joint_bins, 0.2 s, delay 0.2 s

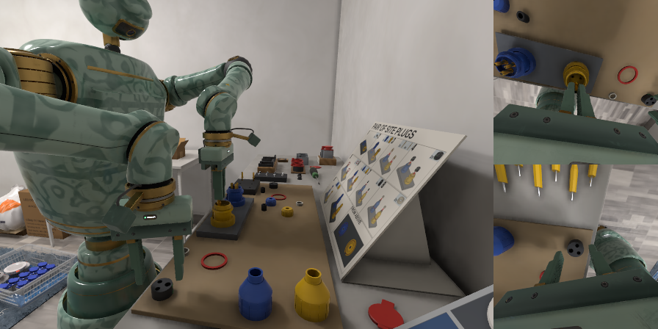R joints 101 72 -111 131 102 -88 157, 369 -303 49, 1 0 -100, -94 -34 -1, 49. L joints 116 -3 -112 97 126 -78 116, 397 -67 101, 0 0 -100, 0 -100 0, 7. Torso joints 272. Camera 572 -614 303, -19 96 -22, 98 19 -1

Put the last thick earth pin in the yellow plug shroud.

128 128 128 128 128 128 128 113 127 128 127 128 127 129 128 0 128
